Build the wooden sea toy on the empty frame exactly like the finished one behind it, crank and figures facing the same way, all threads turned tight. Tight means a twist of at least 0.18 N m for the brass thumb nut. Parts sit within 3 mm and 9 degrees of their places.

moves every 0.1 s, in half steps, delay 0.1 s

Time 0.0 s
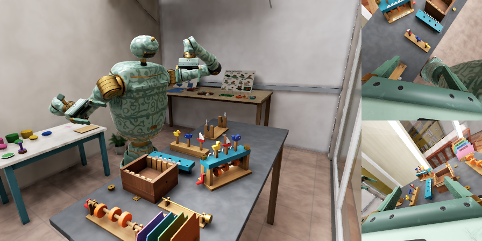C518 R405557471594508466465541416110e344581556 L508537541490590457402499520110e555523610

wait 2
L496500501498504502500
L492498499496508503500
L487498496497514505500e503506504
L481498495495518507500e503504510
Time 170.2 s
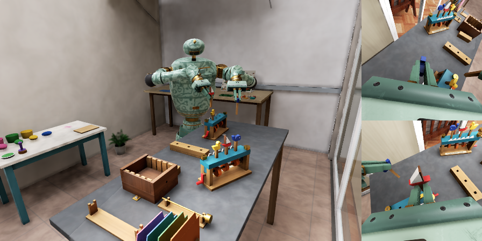C518 R540561548548566442423499436009e448538606 L582568547493570429400500509011e627554639

R509462519500492500500
R523464545500488500500
R537482571500484500500
R543502585500482500500
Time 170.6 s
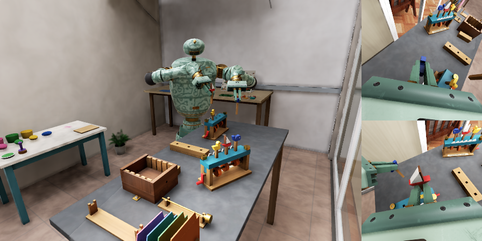C518 R543556552551566444426499432009e449535606 L582567547493570428400500509011e627553639

R540522581500480500500
R526552555500480500500
R510570525502480500500
R499566504502484500500
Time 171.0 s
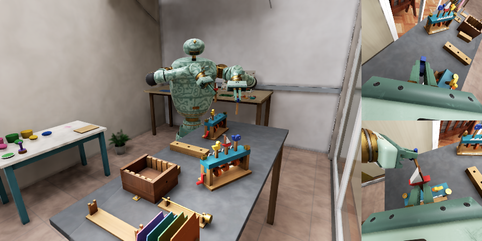C518 R551560567558566451436499423009e450538606 L582567547493570428400500509011e627553639

R493546497500490500500
R495522497
R498508500
hold
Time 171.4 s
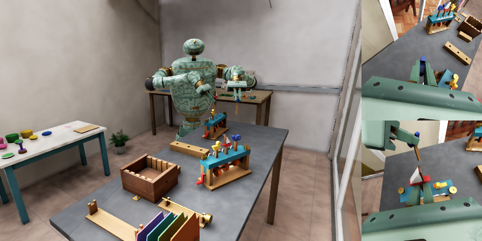C518 R550571567561566456443499418009e447545607 L582568547493570429400500509011e627554639

hold
R504520499500500498500
R508542497498500498500
R510552497
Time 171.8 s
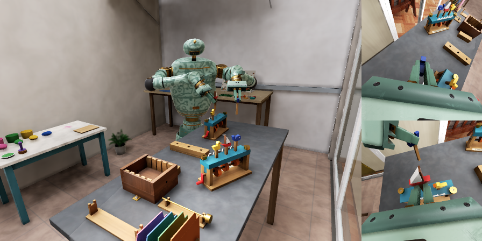C518 R550571567561566456442499418009e447546607 L582568547493570428400500509011e627553639

R508542497498502498500
R504524499
hold
hold
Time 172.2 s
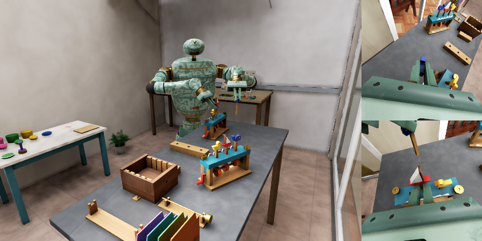C518 R552581566562565455442499419009e449552608 L582568547493570429400500509011e627554639

hold
R498500500
R500506500
R500510500
R500510500
R500510500
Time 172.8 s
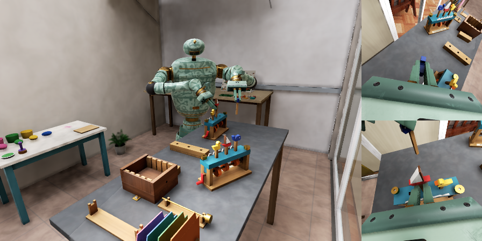C518 R552582566561565455442499419009e449553608 L582568547493570428400500509011e627554639

R500510500
R500510500
R500512502
R500512502
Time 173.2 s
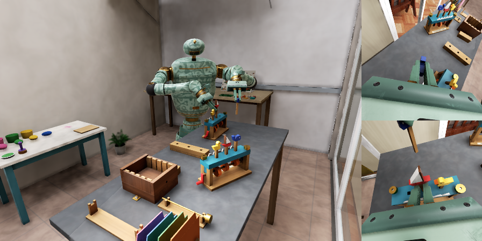C518 R552585566561565455442498419009e449554608 L582568547493570428400500509011e627553639

R500510502
R500510502
R500510502
R500512502
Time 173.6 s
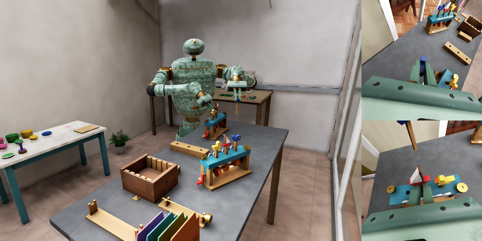C518 R552587566561565454442498419009e449556608 L582568547493570428400500509011e627553639

R500512502
R500510502
R500510502500500498500
R501510504
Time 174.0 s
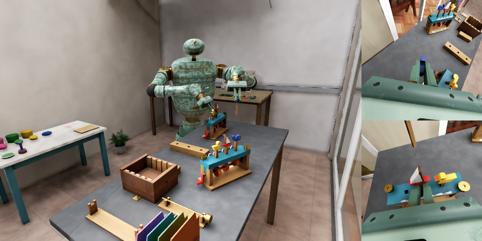C518 R552590566561565454442498419009e449557609 L582568547493570429400500509011e627554639

R501510504499498496500
R501510504499498496500
R501510504497500496500
R501508504497500496500
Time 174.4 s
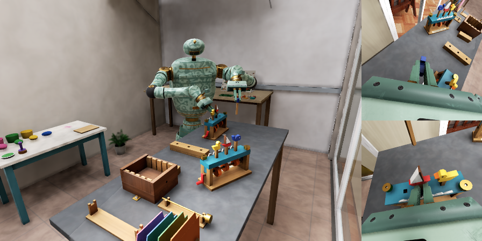C518 R552592565563563454442499419009e448559610 L582568547493570429400500509011e627553639

hold
R502502502502500502500
R502504502505500505500
R502504502507500507500
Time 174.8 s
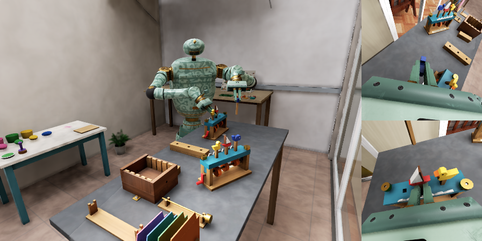C518 R552593566563562453442498419009e448560610 L582567547493570428400500509011e627553639

R502504502507498509500
R502504502508498511500
hold
hold
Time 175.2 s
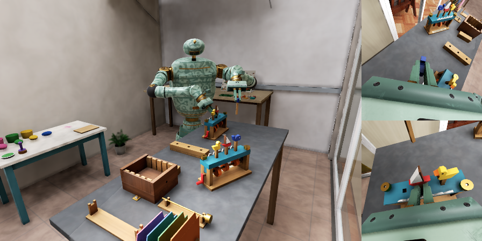C518 R552593565560567456442499418009e450557608 L582568547493570428400500509011e627554639

hold
R500502502500500500500
R500502500500500498500
hold
hold
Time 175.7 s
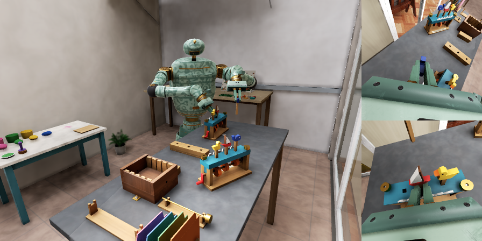C518 R552593565559568456442498419009e450557608 L582568547493570428400500509011e627554639

hold
hold
R498502500503500504500
R498502500503500506500
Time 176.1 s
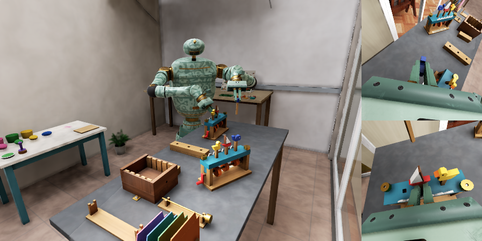C518 R552593565560567456442499419009e450557609 L582567547493570428400500509011e627554639

hold
hold
R498502500500500502510
hold
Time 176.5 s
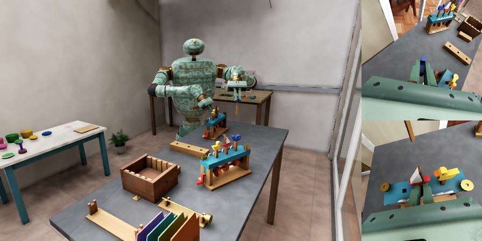C518 R552593565558569457442498418009e451556608 L582567547493570428400500509011e627553639

hold
hold
hold
R500498502
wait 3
R489488508 L494500513500508500500
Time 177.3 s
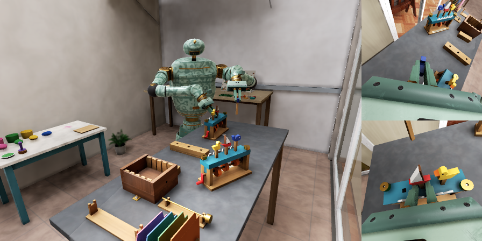C518 R552594565558570457442498418019e451556608 L582568547493570428400500509011e627553639

R478476515 L490500526500516500500
R467464523 L484498541498526500500
R460458528 L479498550500532500500
R446454532502500500500 L477500552500534500500
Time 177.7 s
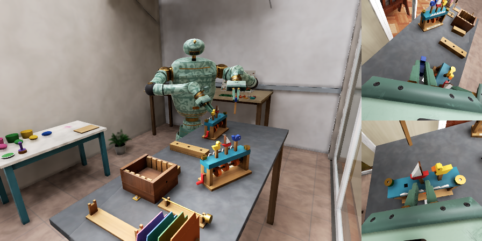C518 R547588569558570457442498418019e447554608 L580568553484569430403500523011e631555642

R434452532 L477502552500536500500
R421458528 L478502554500536500500
R414468523502500500500 L479498552500532500500
R410474520 L484500541500526500500
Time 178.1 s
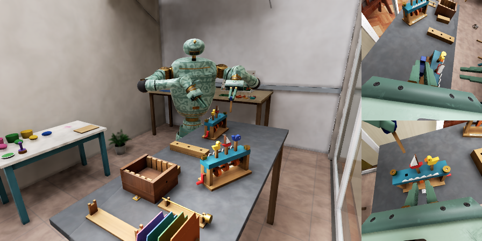C518 R535580574558569457442499419019e433548612 L576568563469569435410500543011e637556648

R416476517502500500500 L488500528500520500500
R431482512 L494500515
R453488509502500500500
R474494504
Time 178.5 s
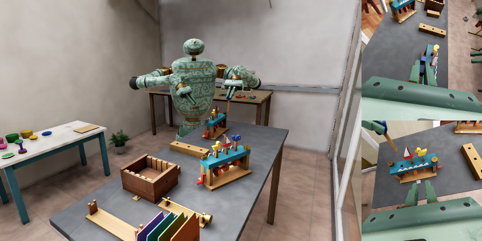C518 R517575578558570458442500419019e418545621 L573568569460569440417500556011e639557651

hold
hold
hold
R500498502 L485506510
L471516521
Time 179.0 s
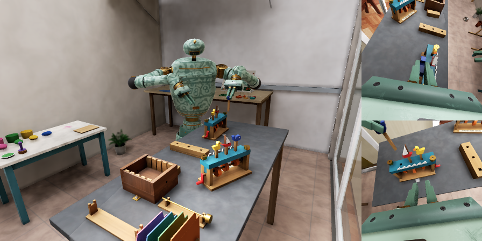C518 R515575578558570458442500419019e415544623 L573568569460569440417500556011e639557651

L456526529500500498500
L450528532502502498500
L456524529502502498500
L469518521
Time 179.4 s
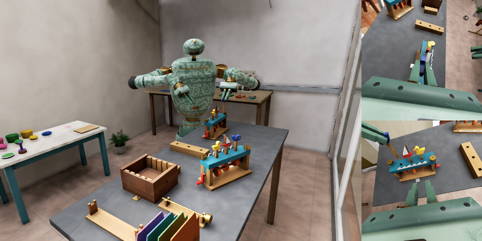C518 R515575579558570458442500419019e415544623 L566572573460570440417501556011e638560650

L483510511
hold
hold
L500498502
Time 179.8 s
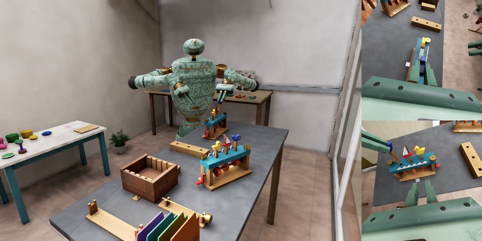C518 R515575578558570458442500419019e415544623 L561576576460570441417501556011e636561649

hold
L500504502
L500508500
L498510500498500500500
L498510500
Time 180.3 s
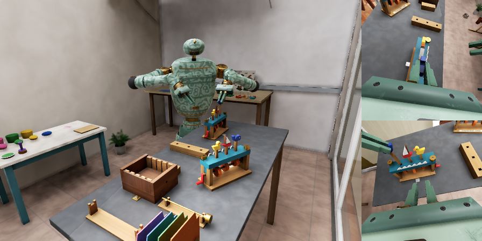C518 R515575578558570458442500419019e415544623 L561577576460570441417501556011e636562649

L498512502
L500512502
L500510502
L500510500
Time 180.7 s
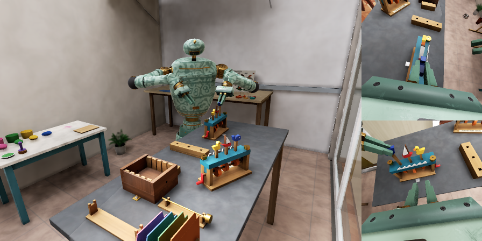C518 R515575578558570458442500419019e415544623 L560579576460570440417501556011e636563650

L500510500500500498500
L500512502
L498512502498500498500
L498512502497500496500
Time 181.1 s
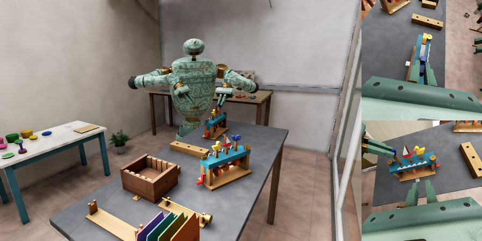C518 R515575578558570458442500419019e415544623 L560582576461570440417502556011e636564651

L498510502497500496500
L498508502497500496500
L498508502497500496500
L498506502497500496500
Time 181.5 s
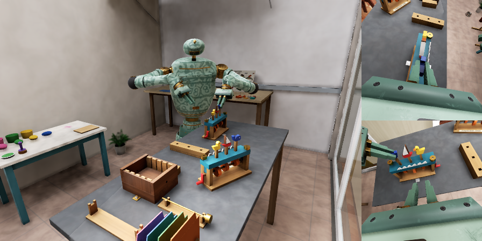C518 R515575578558570458442500419019e415544623 L560584577462570439418505556011e636566651

hold
L502500500500500502500
L502498500503500504500
L504498499503500506500
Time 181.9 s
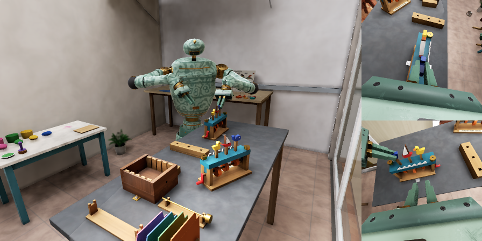C518 R515575578558570458442500419019e415544623 L560585577463570439418505556011e635566651

L502498500503500506500
hold
hold
L500500500
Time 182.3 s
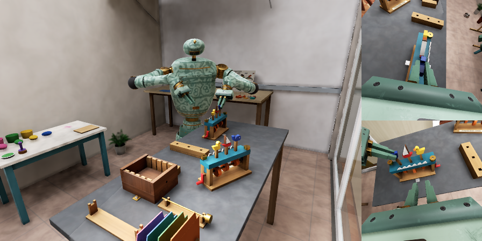C518 R515575578558570458442500419019e415544623 L560585576461570440417502556011e636566652

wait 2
L498498502500502498500
L497496505497502496500
L497496505497500494500
L496498503497500494500
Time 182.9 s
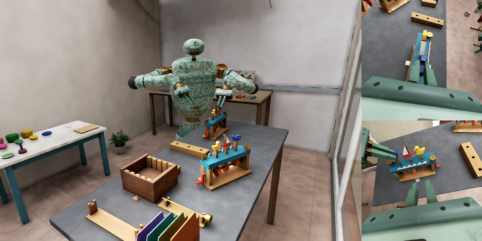C518 R515575578558570458442500419019e415544623 L560584577461570440418504557011e636566652

L498500502497500496500
L500502502
hold
L500502500
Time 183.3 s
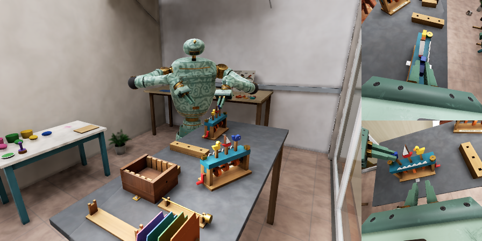C518 R515575578558570458442500419019e415544623 L560585577463570438418507557011e636566651

hold
L500502500502500502500
L502502500503500504500
L502502500503500504500
L502502500503500504500
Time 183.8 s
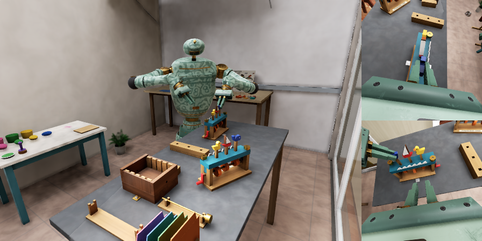C518 R515575579558570458442500419019e415544623 L560585577462570439418505557011e636566651

L502502500505500503500
hold
L500502500
L500502500500500500500
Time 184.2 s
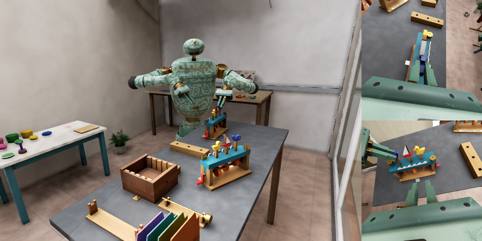C518 R515575579558570458442500419019e415544623 L560585577460570440418502557011e636566652

hold
hold
L500498500
L500496500
L498496502498500498500
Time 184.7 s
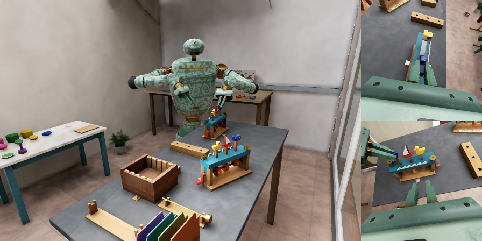C518 R515575578558570458442500419019e415544623 L560585576461570440418502557011e636566652

L497496505497500496500
L497498505497500494500
L498498502495500495500
L498500502
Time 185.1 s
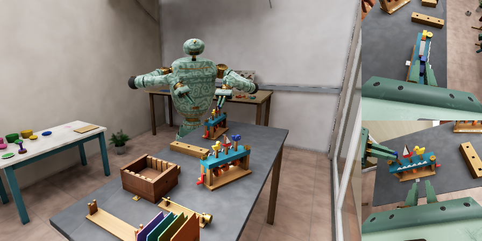C518 R515575578558570458442500419019e415544623 L560584577463570439418506557011e636566651

L500504502500500498500
L500504500
L500504500
hold
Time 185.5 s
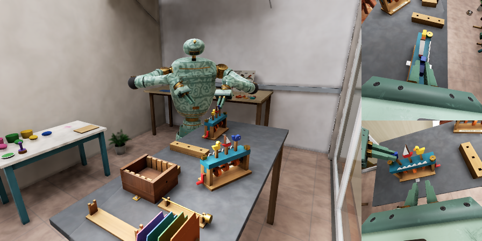C518 R515575579558570458442500419019e415544623 L560585577463570438418507557011e635566651

hold
L502504500500500502500
hold
L502504500503500504500
L502504498505500503500
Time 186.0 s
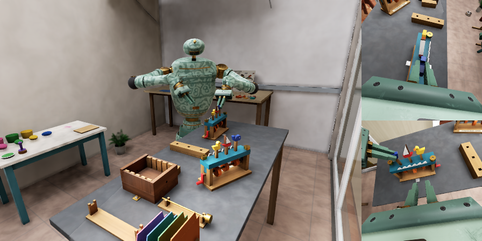C518 R515575579558570458442500419019e415544623 L560585577462569438418506557011e636566652

L502504498505500503500
L502504500503500504500
hold
hold
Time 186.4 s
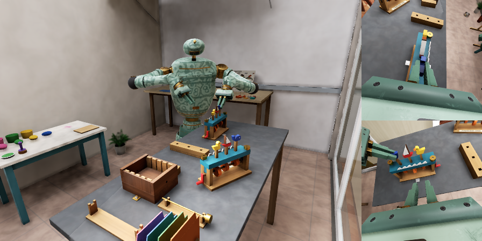C518 R515575579558570458442500419019e415544623 L560585577461570440418503557011e636566652

hold
L500500500500500500500
hold
hold
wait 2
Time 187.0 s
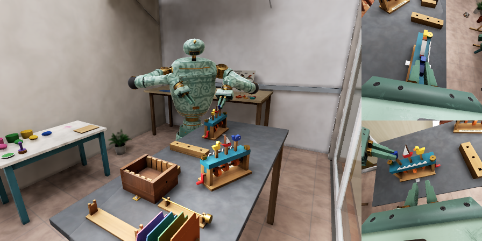C518 R515575578558570458442500419019e415544623 L560585577460570440418503557011e636566652

hold
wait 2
L500498500500500500517
hold
hold
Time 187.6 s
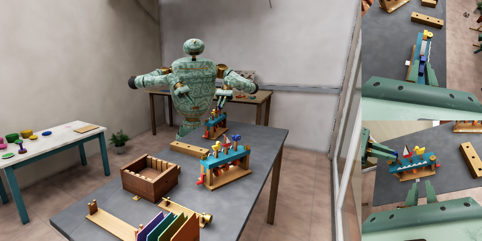C518 R515575578558570458442500419019e415544623 L560585577460570440418503557028e636566652

hold
L501494504
L503480508
L506460513
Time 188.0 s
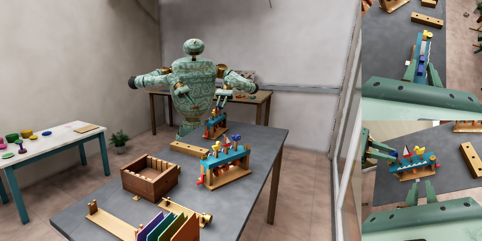C518 R515575578558570458442500419019e415544623 L561584577460570440418503557028e636566652

L509440519502500500500
L511426523
L516412528
L521404535
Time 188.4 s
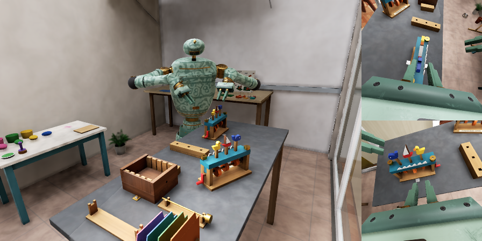C518 R515575578558570458442500419019e415544623 L563571581460570440418502557028e639559651

L526402541
L527410543
L521428535
L516448526
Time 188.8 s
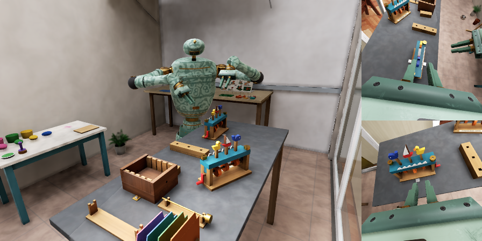C518 R515575579558570458442500419019e415544623 L568552588461570440418502557028e644546653

L508474513
hold
hold
hold
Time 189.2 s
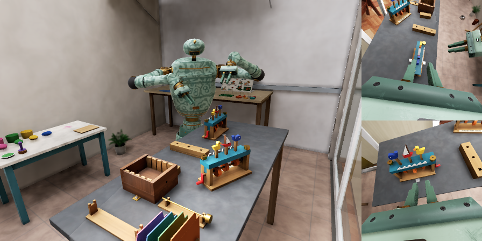C518 R515575578558570458442500419019e415544623 L569547591460570440418502557028e646542655

hold
Re500474498
Re496450499
Re496440501
R498500502e498442502
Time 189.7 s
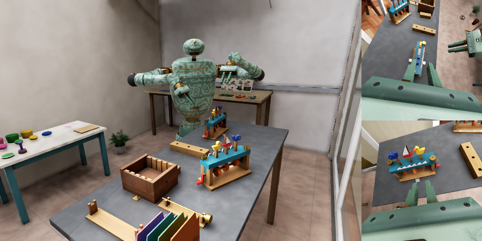C518 R515575578558570458442500419019e415539623 L569547591460570441418502557028e646542654

Re502440502
R498500500e506440501
Re512440500
R498498500e516438502
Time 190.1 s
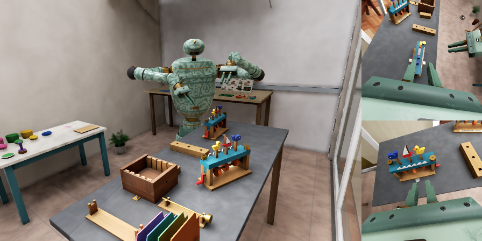C518 R515575579559569458442500419019e415527623 L569547591460570441418502557028e646542655

Re519434503 Le500498502
R498498500e525432504
R496502501500502502500e529436504
R499510490e524466496
